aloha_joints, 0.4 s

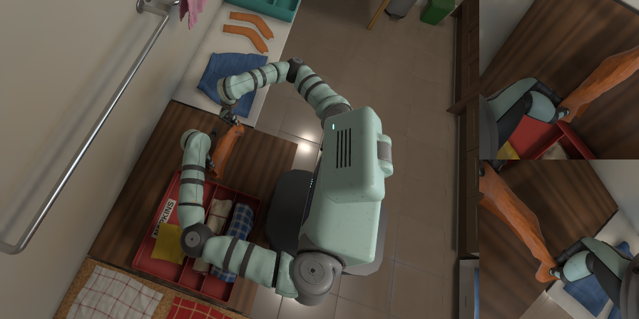R joints 54 62 -37 111 126 -130 101, 423 -244 85, -64 0 -77, 77 0 -64, 0, tips 13 33 103, 18 41 105, 3 43 106. L joints 87 21 -67 79 118 -114 111, 454 -48 75, -65 0 -76, -76 1 65, 0, tips 14 -32 104, 18 -42 105, 4 -41 104. Torso joints 202. Base. Camera 315 278 1024, 4 -38 -92, -95 -31 8
[1.515, 0.375, -1.167, 1.384, 2.065, -1.988, 1.935, 0.00, 0.014, -0.032, 0.104, 0.018, -0.042, 0.105, 0.004, -0.041, 0.104, 0.942, 1.077, -0.646, 1.943, 2.191, -2.276, 1.758, 0.00, 0.013, 0.033, 0.103, 0.018, 0.041, 0.105, 0.003, 0.043, 0.106, 0.202, 0.000, 0.000, 0.000]

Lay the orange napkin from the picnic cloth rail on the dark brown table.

[1.504, 0.349, -1.160, 1.306, 2.061, -1.986, 1.876, 0.01, 0.018, -0.066, 0.083, 0.015, -0.017, 0.090, 0.004, -0.030, 0.097, 0.938, 1.048, -0.655, 1.898, 2.167, -2.275, 1.730, 0.00, 0.018, 0.067, 0.082, 0.014, 0.017, 0.090, 0.005, 0.030, 0.098, 0.202, 0.000, 0.000, 0.000]
